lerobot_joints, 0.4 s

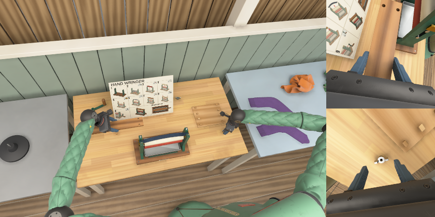R joints 84 59 -107 120 -105 72 12, 627 -283 60, 0 0 -100, 78 -63 0, 66. L joints 84 69 -94 91 -56 70 -80, 771 452 190, -3 -59 -81, -100 5 0, 57. Torso joints 687. Base. Camera 222 437 1462, 42 -21 -89, -27 -96 10
{"right_j1.pos": 83.6, "right_j2.pos": 59.4, "right_j3.pos": -106.8, "right_j4.pos": 119.9, "right_j5.pos": -104.7, "right_j6.pos": 72.4, "right_j7.pos": 12.1, "right_grip.pos": 60, "left_j1.pos": 84.2, "left_j2.pos": 68.6, "left_j3.pos": -94.3, "left_j4.pos": 91.5, "left_j5.pos": -56.4, "left_j6.pos": 69.9, "left_j7.pos": -79.5, "left_grip.pos": 52, "t1.pos": 686.8, "forward.pos": 0.0, "left.pos": 0.0, "turn_left.pos": 0.0}

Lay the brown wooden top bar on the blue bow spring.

{"right_j1.pos": 83.6, "right_j2.pos": 59.4, "right_j3.pos": -106.8, "right_j4.pos": 119.8, "right_j5.pos": -104.7, "right_j6.pos": 72.4, "right_j7.pos": 12.1, "right_grip.pos": 60, "left_j1.pos": 88.4, "left_j2.pos": 70.2, "left_j3.pos": -92.2, "left_j4.pos": 101.6, "left_j5.pos": -57.7, "left_j6.pos": 70.3, "left_j7.pos": -68.8, "left_grip.pos": 38, "t1.pos": 687.0, "forward.pos": -0.1, "left.pos": 0.1, "turn_left.pos": 0.0}
